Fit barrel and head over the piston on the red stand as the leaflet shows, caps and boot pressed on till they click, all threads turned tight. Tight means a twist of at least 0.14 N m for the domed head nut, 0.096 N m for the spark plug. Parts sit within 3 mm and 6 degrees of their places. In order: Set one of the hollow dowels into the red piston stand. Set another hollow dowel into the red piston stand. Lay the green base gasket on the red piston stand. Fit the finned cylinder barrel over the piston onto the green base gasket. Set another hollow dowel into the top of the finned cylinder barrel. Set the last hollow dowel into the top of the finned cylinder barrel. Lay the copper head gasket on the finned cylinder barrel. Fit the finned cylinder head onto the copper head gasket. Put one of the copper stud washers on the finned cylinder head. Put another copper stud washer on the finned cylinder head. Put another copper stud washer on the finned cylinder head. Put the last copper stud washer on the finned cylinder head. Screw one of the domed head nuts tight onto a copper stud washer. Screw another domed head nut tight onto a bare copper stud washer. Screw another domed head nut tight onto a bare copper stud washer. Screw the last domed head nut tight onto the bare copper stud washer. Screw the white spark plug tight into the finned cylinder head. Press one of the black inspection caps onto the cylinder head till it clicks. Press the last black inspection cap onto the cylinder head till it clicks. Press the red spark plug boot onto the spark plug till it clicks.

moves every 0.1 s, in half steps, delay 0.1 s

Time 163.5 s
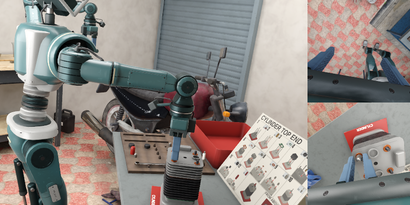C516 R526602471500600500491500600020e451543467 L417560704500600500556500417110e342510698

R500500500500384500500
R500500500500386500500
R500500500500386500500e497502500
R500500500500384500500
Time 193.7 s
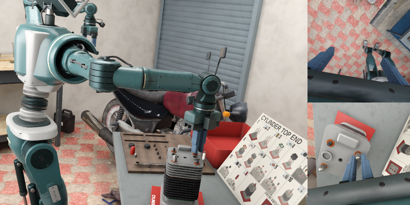C516 R544603487500600500592500540012e470547474 L417560704500600500556500417110e342511698

R496500501500610500500
R496500501500602500500
R497500502500564500500
hold
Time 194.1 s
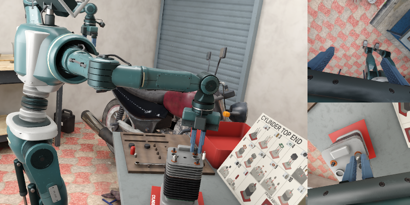C516 R544603487500600500596500473012e469546473 L417560704500600500556500417110e342511698

hold
hold
R503500500500454500510
R506500501500408500507e503508500
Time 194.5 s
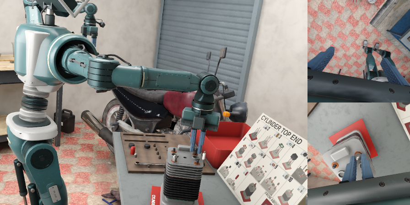C516 R544603487500600500599500485016e469546473 L417560704500600500556500417110e342511698

R506500501500390500500
R506500501500390500500
R503500500500388500500
R502500503500390500500
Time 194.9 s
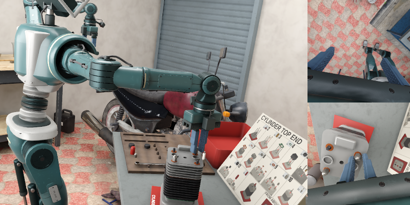C516 R545603487500600500584500555019e470547474 L417560704500600500556500417110e342511698

R504500505499390498500
R504500505499390498500
R501500504500388500500
R501500504500396500500e502508499
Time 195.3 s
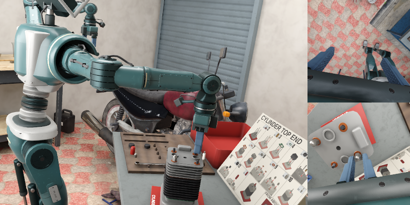C516 R545603488500600500505500600019e471546474 L417560704500600500556500417110e342511698

R500500503500434500500
hold
hold
hold
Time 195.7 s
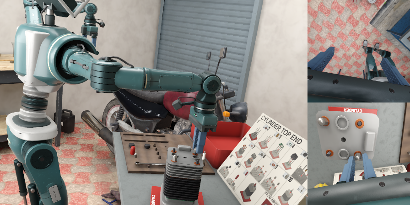C516 R545603488500600500476500597019e471547474 L417560704500600500556500417110e342511698

R500500500500504500481
R500500500500514500500
R500500497500552500500
R500500497500588500500
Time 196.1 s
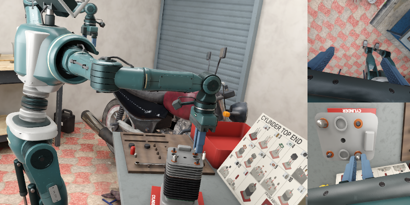C516 R545603488500600500486500599013e471547474 L417560704500600500556500417110e342511698

R499500496500606500500
R498500497500608500500
R498500497500608500500
R496500498500608500500
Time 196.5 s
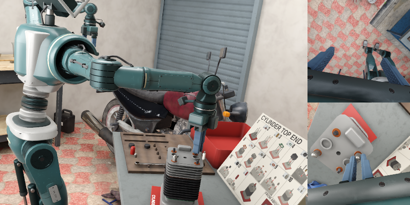C516 R545603487500600500568500573012e471547474 L417560704500600500556500417110e342511698

R496500498500608500500
R494500499503610500500e494506495
R496500501502608499500
R496500501500602500500
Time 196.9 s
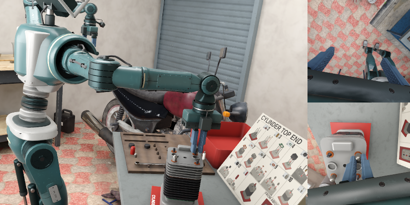C516 R544603487500600500600500499012e469547473 L417560704500600500556500417110e342511698

R497498502501562502500
R498498501501524502500
hold
hold
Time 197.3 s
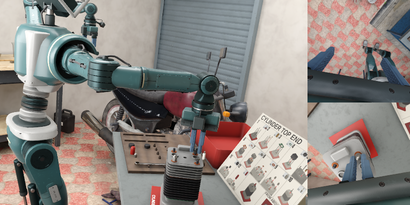C516 R544603487500600500596500472012e469547473 L417560704499600500556500417110e342511698

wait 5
R501496502500452500510
R504496502500406500507
R504498502500390500500
R504500502500390500500
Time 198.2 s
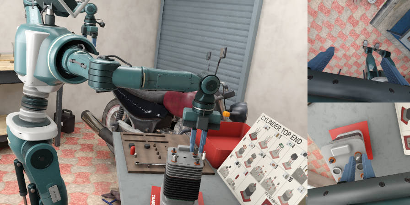C516 R544602487500600500599500516019e470546473 L417560704500600500556500417110e342511698

R506500501500390500500
R504500502500390500500
R502502503499390498500e502506499
R502500506499388498500
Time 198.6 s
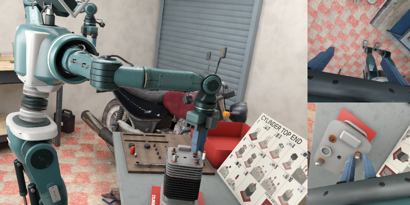C516 R545602487499600500563500578019e471546474 L417560704499600500556500417110e342511698

R502500506500390500500
R501500504500398500500
R500500503500434500500
hold
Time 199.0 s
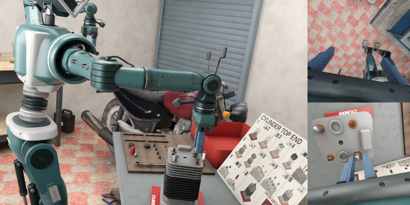C516 R545602489500600500480500598019e471547474 L417560704499600500556500417110e342511698

hold
hold
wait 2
R502502499
hold
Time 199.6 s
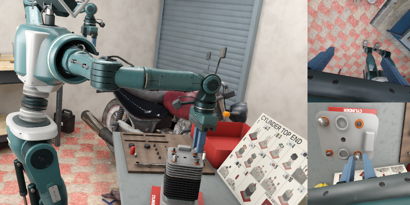C516 R545603488500600500477500597019e471547474 L417560704500600500556500417110e342511698

hold
hold
R500500500500504500481
R499500498500514500500
R499500498500550500500
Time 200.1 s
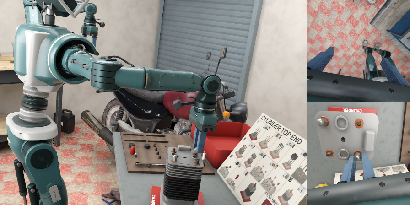C516 R545603488500600500481500598013e471547474 L417560704500600500556500417110e342511698

R500500497500588500500
R499500496500606500500
R498500497500610500500e495504496
R498500497500608500500
